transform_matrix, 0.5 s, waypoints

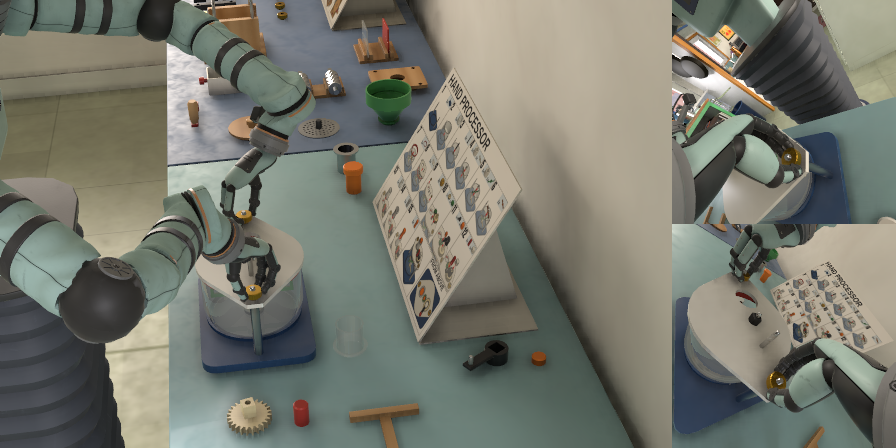R 414 -104 137, -1 0 -100, 81 58 0, 19, tips 13 24 104, 20 55 105, 5 55 105. L 414 106 136, -1 -1 -100, 80 59 -1, 19, tips 13 -23 104, 19 -55 105, 4 -54 105. Base. Camera 401 -1394 1082, 9 83 -55, 99 -13 -4
right matrix: -0.585 0.811 -0.007 0.414 0.811 0.585 0.003 -0.104 0.007 -0.004 -1.000 0.137; gripper: 0.019; thumb: 0.013 0.024 0.104; index: 0.020 0.055 0.105; middle: 0.005 0.055 0.105
left matrix: -0.594 0.805 -0.005 0.414 0.805 0.594 -0.007 0.106 -0.002 -0.008 -1.000 0.136; gripper: 0.019; thumb: 0.013 -0.023 0.104; index: 0.019 -0.055 0.105; middle: 0.004 -0.054 0.105
base: 0.000 0.000 0.000

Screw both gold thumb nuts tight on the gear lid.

right matrix: -0.414 0.910 -0.008 0.414 0.910 0.414 0.000 -0.104 0.003 -0.007 -1.000 0.137; gripper: 0.005; thumb: 0.015 0.047 0.095; index: 0.018 0.044 0.101; middle: 0.005 0.044 0.100
left matrix: -0.420 0.907 0.000 0.413 0.907 0.420 0.002 0.107 0.002 0.001 -1.000 0.136; gripper: 0.004; thumb: 0.013 -0.047 0.095; index: 0.018 -0.043 0.101; middle: 0.005 -0.045 0.101
